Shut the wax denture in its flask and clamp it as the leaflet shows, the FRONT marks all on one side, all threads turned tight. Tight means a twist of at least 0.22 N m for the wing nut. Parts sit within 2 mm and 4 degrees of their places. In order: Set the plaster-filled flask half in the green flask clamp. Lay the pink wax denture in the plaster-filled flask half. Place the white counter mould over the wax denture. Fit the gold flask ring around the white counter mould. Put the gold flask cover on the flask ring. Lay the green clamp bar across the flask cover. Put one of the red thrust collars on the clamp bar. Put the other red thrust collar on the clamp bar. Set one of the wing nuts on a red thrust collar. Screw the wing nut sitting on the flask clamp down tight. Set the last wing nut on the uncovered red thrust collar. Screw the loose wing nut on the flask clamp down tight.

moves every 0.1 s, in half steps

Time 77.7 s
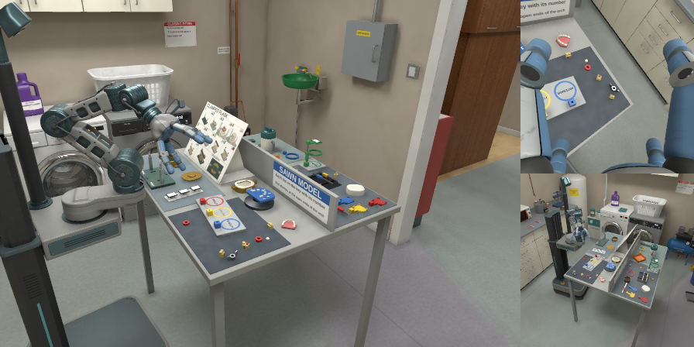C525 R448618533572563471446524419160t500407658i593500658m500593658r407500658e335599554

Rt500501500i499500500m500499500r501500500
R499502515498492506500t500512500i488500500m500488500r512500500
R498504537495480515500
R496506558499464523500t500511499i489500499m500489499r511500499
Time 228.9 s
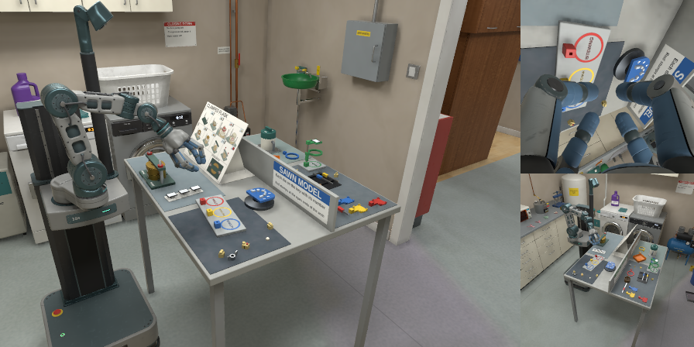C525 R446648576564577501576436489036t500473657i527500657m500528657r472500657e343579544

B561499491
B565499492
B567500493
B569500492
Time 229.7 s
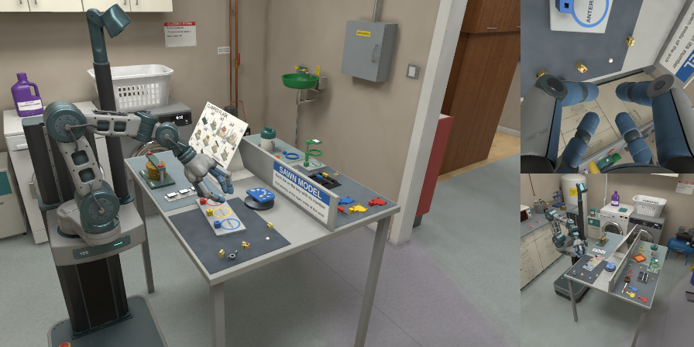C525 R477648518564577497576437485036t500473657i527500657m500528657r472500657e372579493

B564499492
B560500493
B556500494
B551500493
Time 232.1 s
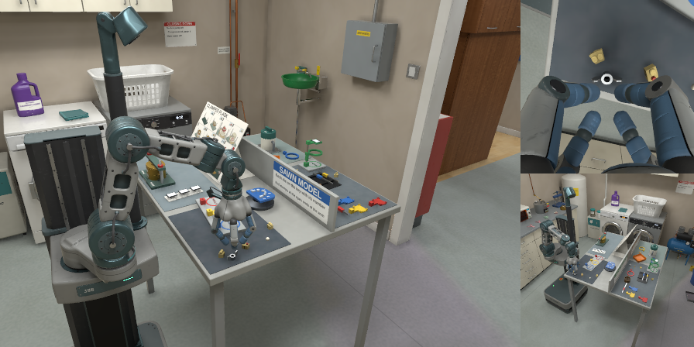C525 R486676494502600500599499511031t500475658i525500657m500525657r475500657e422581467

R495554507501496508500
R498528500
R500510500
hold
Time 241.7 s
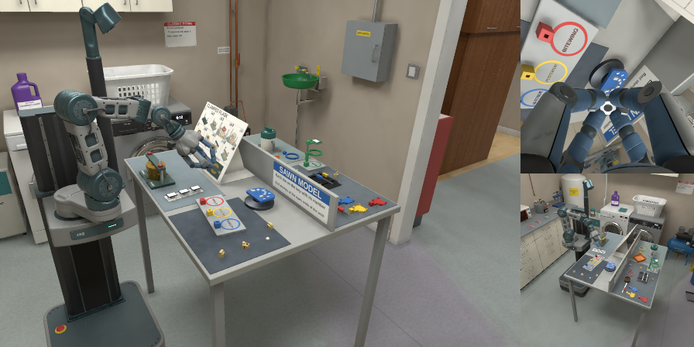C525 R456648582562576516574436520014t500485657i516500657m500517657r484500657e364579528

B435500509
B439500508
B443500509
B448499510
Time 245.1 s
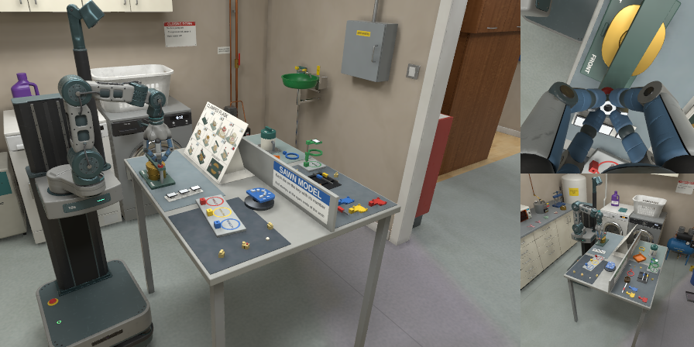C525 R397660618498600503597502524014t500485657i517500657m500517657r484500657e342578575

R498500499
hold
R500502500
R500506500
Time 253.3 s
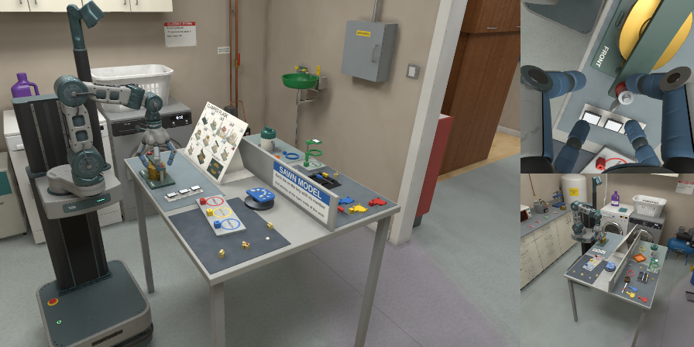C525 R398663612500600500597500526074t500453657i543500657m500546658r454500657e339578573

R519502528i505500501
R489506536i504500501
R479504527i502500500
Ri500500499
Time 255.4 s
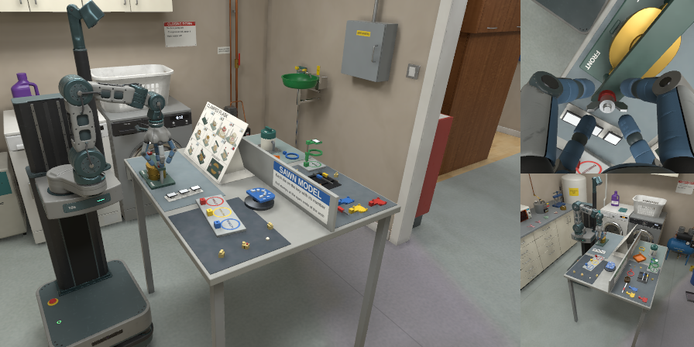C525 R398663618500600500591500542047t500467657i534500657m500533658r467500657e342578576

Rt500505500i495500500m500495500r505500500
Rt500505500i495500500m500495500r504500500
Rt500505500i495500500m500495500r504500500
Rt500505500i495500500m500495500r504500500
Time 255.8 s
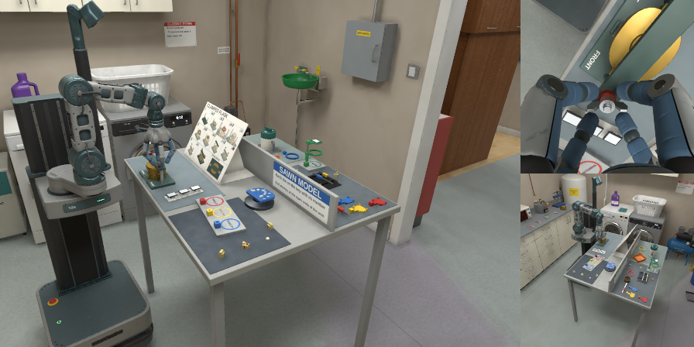C525 R398663618500600500591500542035t500474657i528500657m500527658r472500657e342578576

Rt500505500i495500500m500495500r504500500
Rt500505500i495500500m500495500r505500500
Rt500505500i495500500m500495500r504500500
Rt500505500i495500500m500495500r505500500
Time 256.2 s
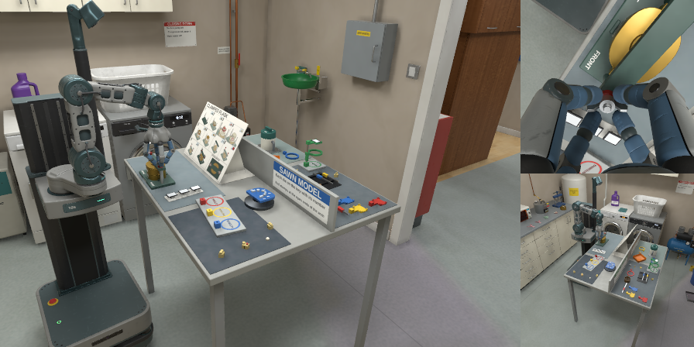C525 R398663618500600500591500542023t500480657i522500657m500522658r477500657e342578576

Rt500505500i495500500m500495500r505500500
Rt500505500i495500500m500495500r505500500
Rt500499500i495500500m500495500r505500500
Rt500499499i500500499m500499499r505500500
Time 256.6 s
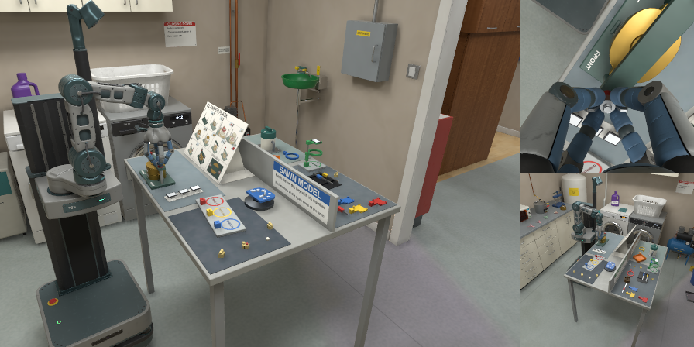C525 R397663618500600500591500542016t500483658i518500658m500518658r482500657e342578576

Rt500503499i498500499m500497499r501500500
Rt500509497i491500496m500491496r506500497
Rt500512495i485500493m500486493r512500493
Rm500485493
R500500500500520500500
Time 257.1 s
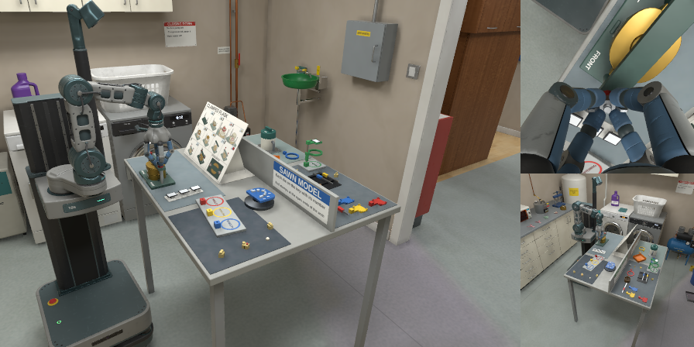C525 R397663618500600500591500541014t500484658i517500657m500517658r484500657e342578576

R500500500500558500500m500486493
R500500500500584500500
R500500500500594500500i486500493m500485492r512500494
R500500500500594500500t500511495i484500492m500483491r514500493
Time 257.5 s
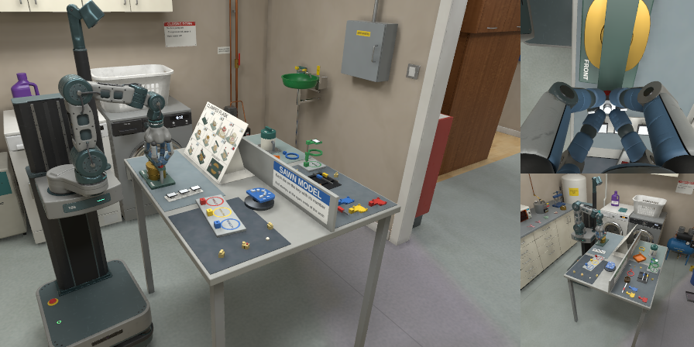C525 R397663618500600500599500483013t500484658i517500657m500516658r484500657e342578576

R500498500500594500500t500512494i482500491m500482490r516500492
R500498500500594500500t500513493i482500490m500481489r516500491
R500500500500596500500e502500499
R500498500500576500500m500481490
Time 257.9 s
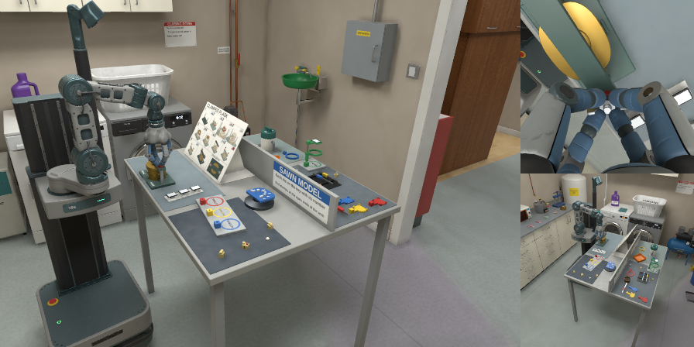C525 R397663618500600500566500425013t500484657i516500657m500516657r484500657e342578576

R500498500500538500500t500511495i485500492m500484492r514500492
Rt500509496i487500493m500486493r512500494
Rt500511495i485500492m500484491r514500492
Rt500512494i483500491m500482490r516500491
Rt500513494i482500491m500481490r517500491
hold
hold
R500498500
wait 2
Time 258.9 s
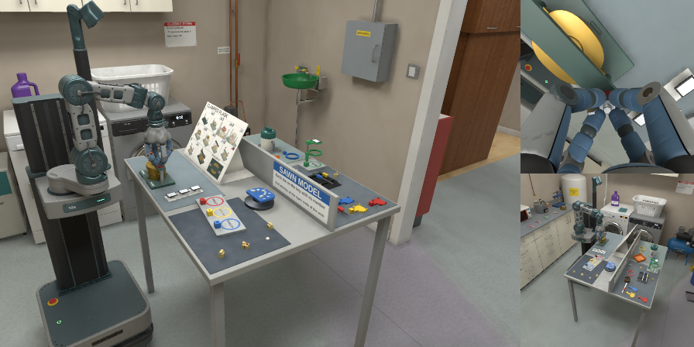C525 R397663618500600500559500420013t500484658i516500657m500516658r484500657e342578576

R500498500500544500500
R500498500500580500500
R500498500500562500500
R500498500500524500500
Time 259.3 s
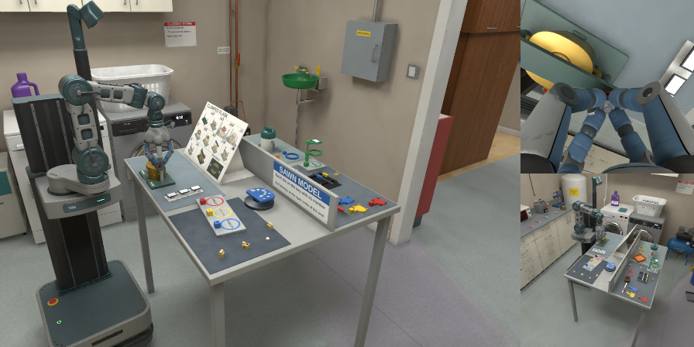C525 R398663618500600500527500404013t500484658i516500657m500516658r484500657e341578577

hold
R500498500498502499500
hold
R500498500500502500500
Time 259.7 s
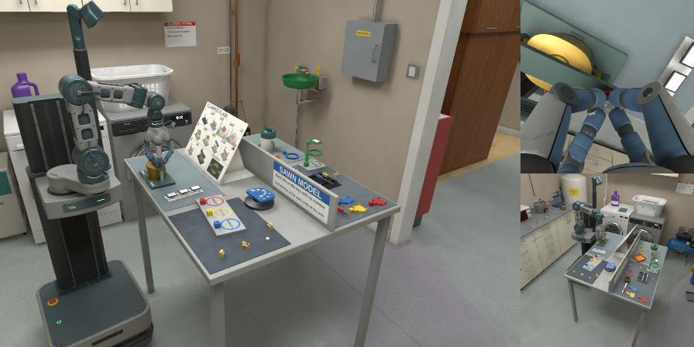C525 R398663618500600500525500403012t500484658i516500657m500516658r484500657e342578577

R500498500500524500500
R500498500500562500500
R500498500500570500500
R500498500500540500500
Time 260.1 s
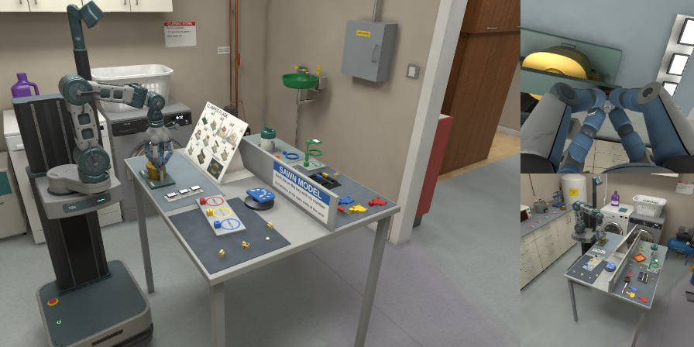C525 R398663618500600500494500400012t500485658i516500658m500516658r484500657e341578578

hold
R500498500500504500500
hold
Rt500509495i486500493m500486493r513500493
Rt500503499i495500498m500495498r505500498
Rt500499500i501500500m500501500r499500500
Rt500497500i503500500m500503500r497500500
Rt500495500i505500500m500505500r495500500
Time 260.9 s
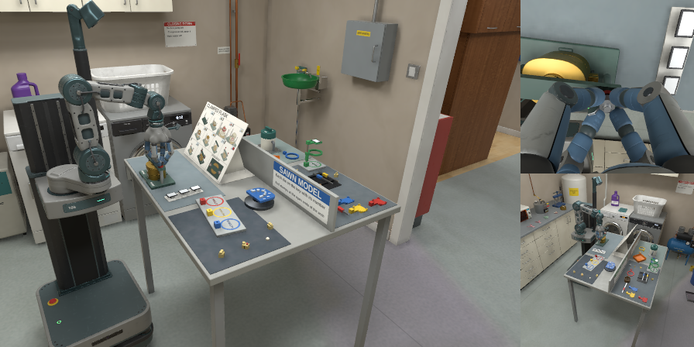C525 R398663618500600500490500400016t500482658i517500658m500518658r482500657e341578578

Rt500488499i512500499m500511499r487500500
Rt500490500i513500500m500509500r486500500
Rt500494500i511500499r488500500
Rt500499500i503500500m500502500r498500500
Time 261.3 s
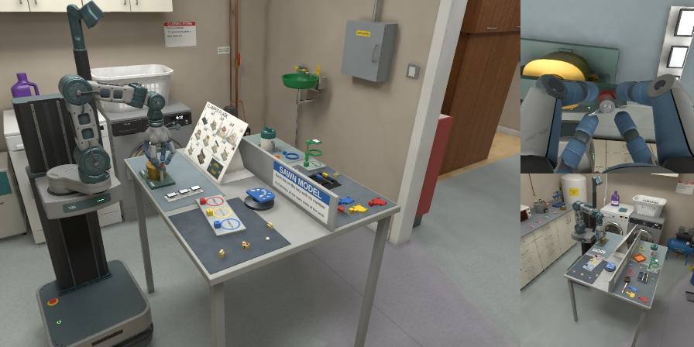C525 R398663618500600500489500401035t500472658i528500657m500527658r470500657e341578578

Ri498500500r503500500
R500496500r505500500
R500478500
R501458498501500498500
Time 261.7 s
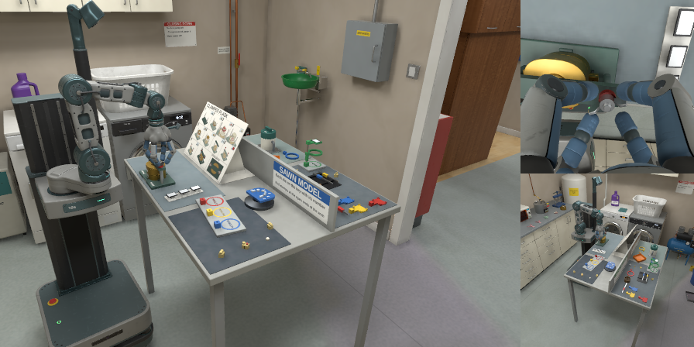C525 R398661618500600500489500401036t500472658i528500657m500527658r472500657e341578577

R508440494500498494500
R519432491500494485500
R539430482501486467500
R557434471502480451500
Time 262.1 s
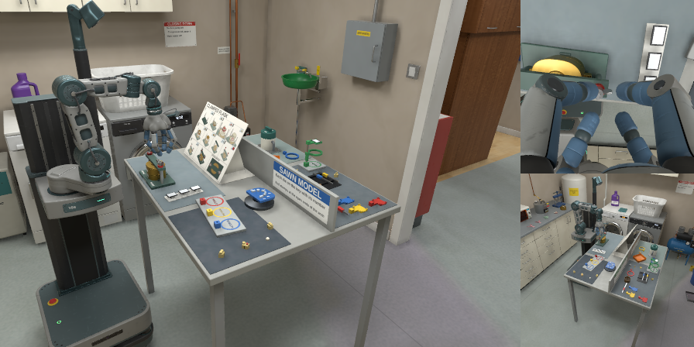C525 R402648616513599501494502400036t500472658i528500657m500528658r473500657e336579574

R568438461498478441500
R574444459494476442500
R581448459489476451500
R581454459485478460500
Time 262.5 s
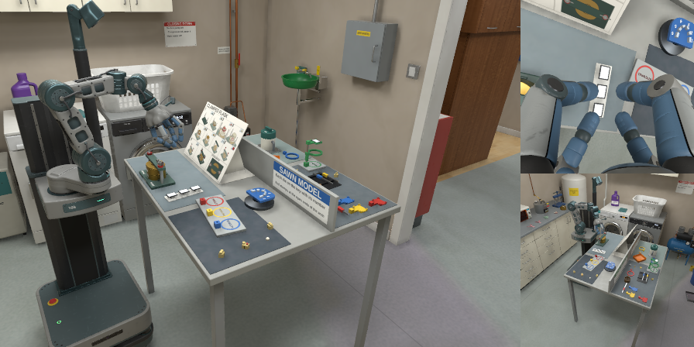C525 R418635608548587504511499401036t500472658i528500657m500528658r473500657e329581566

R568464466487482467500
R551474475489488472500
R527484485495494482500
hold
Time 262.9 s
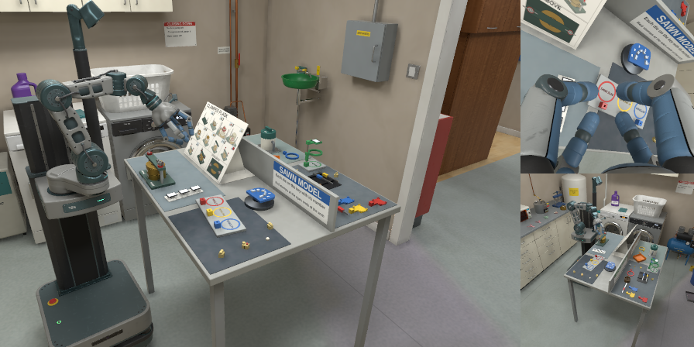C525 R430629603563577503519488403036t500472658i528500657m500528658r473500657e328581565

hold
hold
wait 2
R502502501
hold
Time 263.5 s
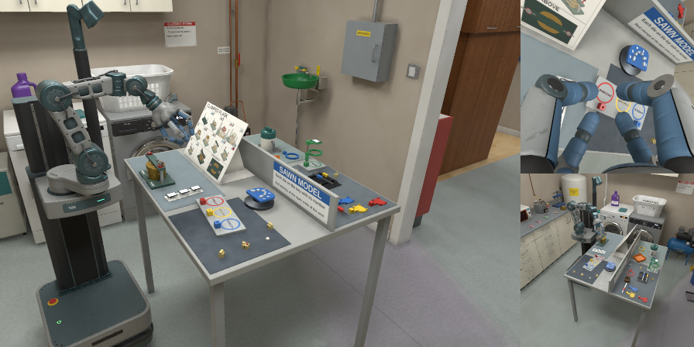C525 R430629603564577504519488403036t500472658i528500657m500528658r473500657e328581565

R500502500
hold
hold
hold
B501500500
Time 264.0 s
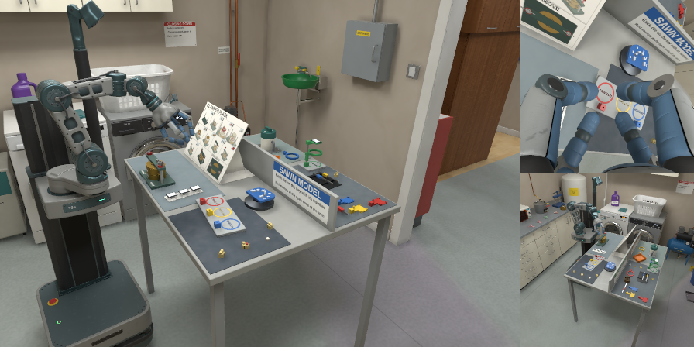C525 R430629603564577503519488403036t500472658i528500657m500528658r473500657e328581565

B505500500
B511500499
B517500498
B522500497
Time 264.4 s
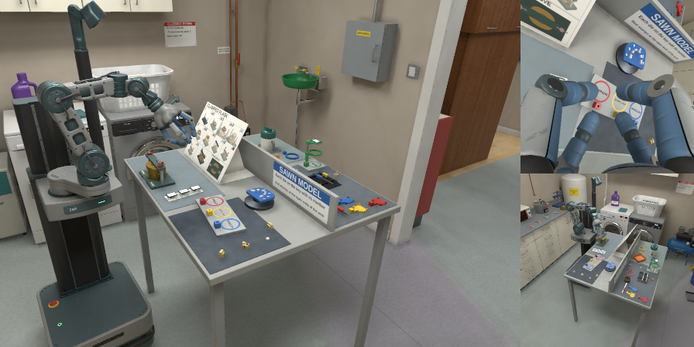C525 R433629598564577503519488403036t500472658i528500657m500528658r473500657e330581562

B528500497
B533500496
B538500496
B543500495
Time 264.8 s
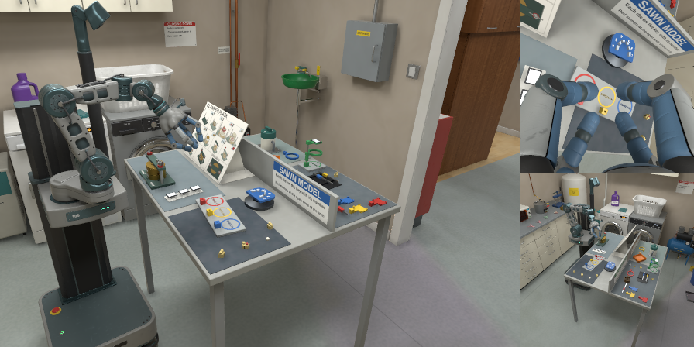C525 R442629585564577503518488402036t500472658i528500657m500528658r473500657e338581550

B547500495
B551500495
B556500494
B560499494
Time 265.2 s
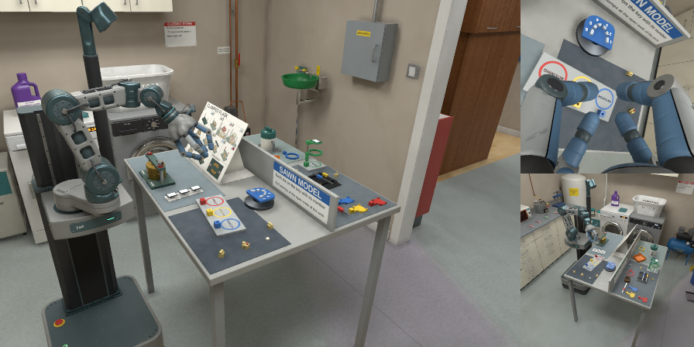C525 R455629563564577502517488402036t500472658i528500657m500528658r473500657e350581531

B562499493
B565500495
B568500496
B570500494
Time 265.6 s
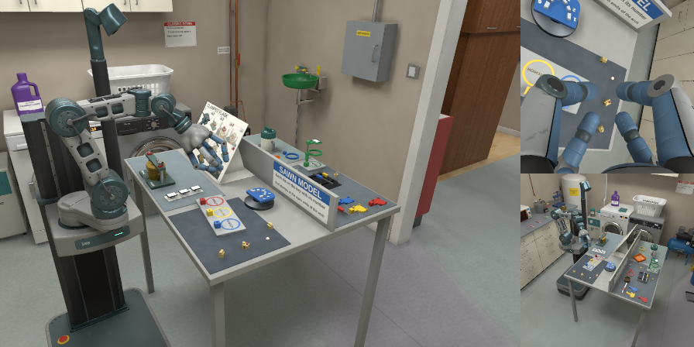C525 R472629537564577500515488402036t500472658i528500657m500528658r473500657e366581507

B571499492
B572499492
B573499494
B573500495
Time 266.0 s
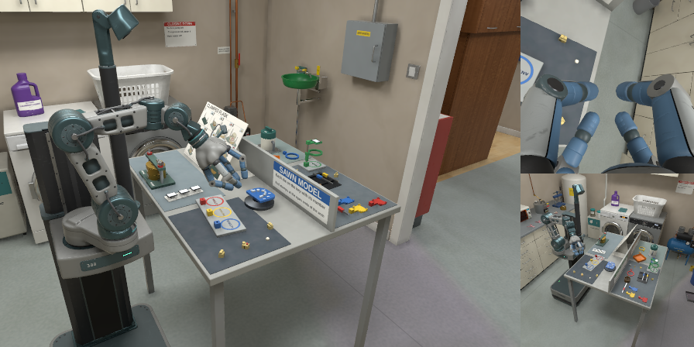C525 R489629507564577499513488402036t500472658i528500657m500528658r473500657e382581480

B573500494
B572499492
B571499492
B570499494
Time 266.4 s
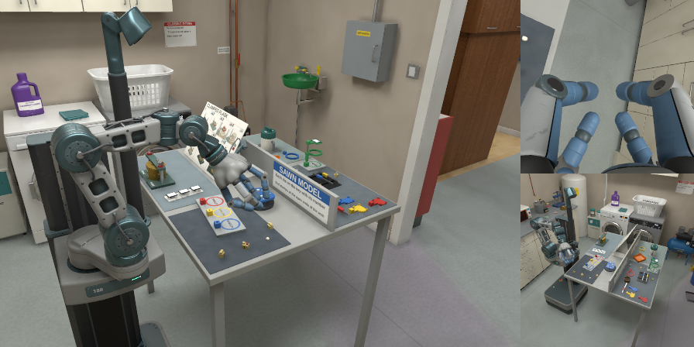C525 R503629480564577498511488401036t500472658i528500657m500528658r473500657e398581452

B568500496
B565500495
B562500494
B559499493
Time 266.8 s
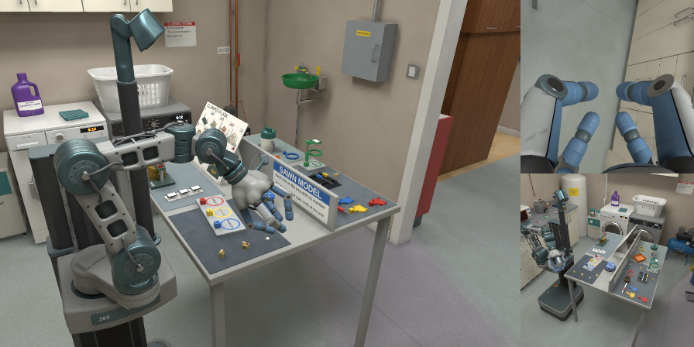C525 R518629454564577497509488401036t500472658i528500657m500528658r473500657e412581427

B555500494
B551500496
B547500496
B543500495
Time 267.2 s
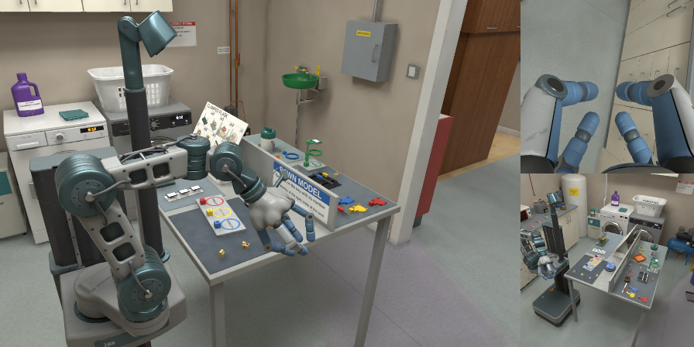C525 R530629429564577496507488401036t500472658i528500657m500528658r473500657e423581407

B538500496
B533500497
B528500497
B522500498
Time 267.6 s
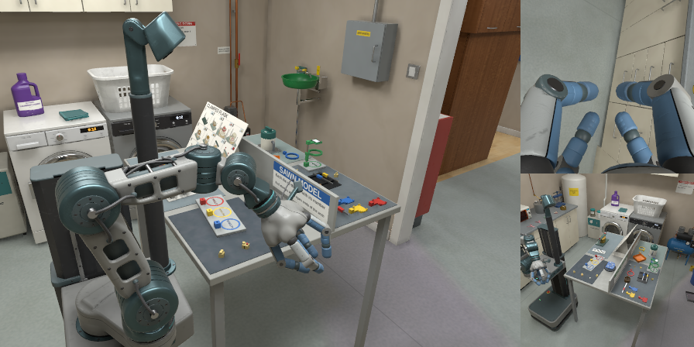C525 R537629416564577495506488401036t500472658i528500657m500528658r473500657e429581393

B516500498
B511500499
hold
B502500502
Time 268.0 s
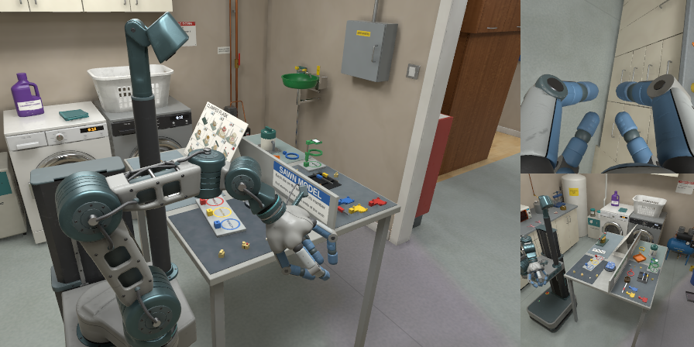C525 R538629412564577495506488401036t500472658i528500657m500528658r473500657e432581389

B503500507
B507500515
B510500522
B514500528
